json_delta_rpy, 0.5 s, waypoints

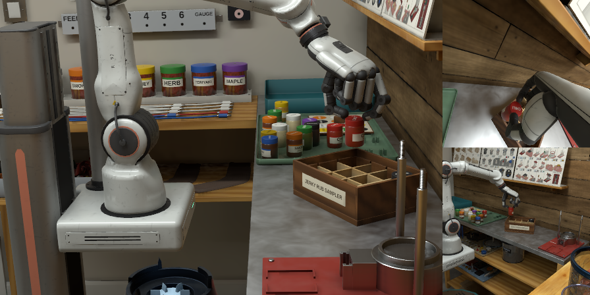R 578 -76 146, 4 1 -100, 83 -55 2, 19, tips 25 39 155, 24 94 157, 9 63 89, -14 60 80, -31 60 72. Base. Camera 410 -1591 509, -8 96 -26, 100 7 -4

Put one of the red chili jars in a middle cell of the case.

{"arm": {"position": {"x": 6.8, "y": -137.8, "z": -5.0}, "rotation": {"roll": 0.7, "pitch": -0.6, "yaw": -0.3}, "grip": 0.03, "thumb": {"thumb_x": 1.9, "thumb_y": 22.0, "thumb_z": -9.2}, "index": {"index_x": 3.8, "index_y": -20.9, "index_z": -10.0}, "middle": {"middle_x": 0.0, "middle_y": -0.5, "middle_z": 0.6}, "ring": {"ring_x": -0.2, "ring_y": -0.3, "ring_z": 0.1}, "little": {"little_x": 0.8, "little_y": -0.3, "little_z": 0.2}}, "base": {"forward": -0.1, "left": 0.0, "turn_left": 0.0}}
